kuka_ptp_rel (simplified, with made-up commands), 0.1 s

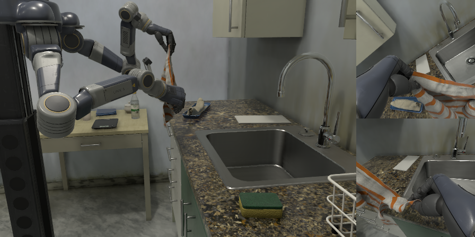R joints 66 54 -92 107 58 -39 53, 507 -81 1077, 6 73 -68, 100 -1 8, 0, tips 13 47 123, 23 51 126, 2 48 125, -13 47 122, -28 49 109. L joints 14 65 -35 113 22 -115 39, 507 99 1262, 25 -5 -97, -97 1 -25, 0, tips 13 -48 124, 22 -52 126, 2 -52 127, -12 -47 122, -28 -49 109. Torso joints 697. Base. Camera 380 -1194 1334, 12 95 -27, 99 -13 -1

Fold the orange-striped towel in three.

R: PTP_REL {A1 -0.19, A2 -1.14, A3 -0.78, A4 -1.97, A5 5.12, A6 3.35, A7 -3.58}
L: PTP_REL {A1 0.20, A2 5.54, A3 -3.38, A4 -2.74, A5 3.70, A6 -0.45, A7 3.61}
SET_torso({t1 -2.5})
